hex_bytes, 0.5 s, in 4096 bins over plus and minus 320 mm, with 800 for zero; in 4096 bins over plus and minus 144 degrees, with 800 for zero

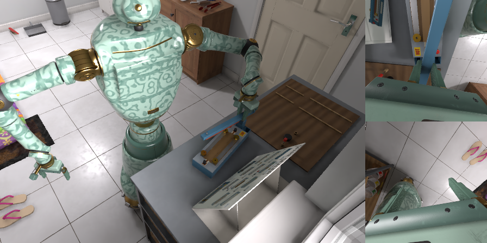R -593 1116 640, 0 100 0, -100 0 8, 110. L 308 841 823, 1 100 0, -56 0 83, 24. Base. Camera 1798, 2 73 68, 100 -3 0

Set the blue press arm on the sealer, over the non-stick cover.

8008008008008008000008B17F18C4801802741FFF800800800
